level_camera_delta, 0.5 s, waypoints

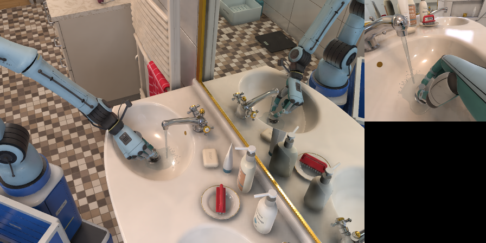R -117 1040 875, 50 82 27, 47 0 -88, 5, tips 19 39 147, 20 71 148, 7 53 74, -12 52 66, -26 50 60. Camera 1822, 0 71 71, 100 0 0

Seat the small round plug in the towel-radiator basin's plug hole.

R499524499500500500495t504528489i503474489m500500501r500500500l501499501
